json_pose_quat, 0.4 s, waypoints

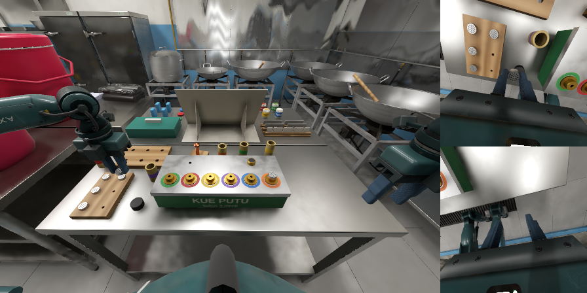R 296 -341 195, -1 0 -100, 0 -100 0, 50. L 422 313 137, 1 1 -100, 0 -100 -1, 25. Base. Head 1 38. Camera 115 1 468, 79 1 -62, 1 -100 0
{"right": {"position": [0.296, -0.341, 0.195], "rotation": [0.000, 1.000, 0.000, -0.003], "gripper": 0.050}, "left": {"position": [0.422, 0.313, 0.137], "rotation": [0.005, -1.000, 0.000, -0.005], "gripper": 0.025}, "base": [0.000, 0.000, 0.000], "head": [0.013, 0.664]}

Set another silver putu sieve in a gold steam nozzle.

{"left": {"position": [0.421, 0.166, 0.162], "rotation": [0.003, -1.000, 0.000, -0.004], "gripper": 0.000}}
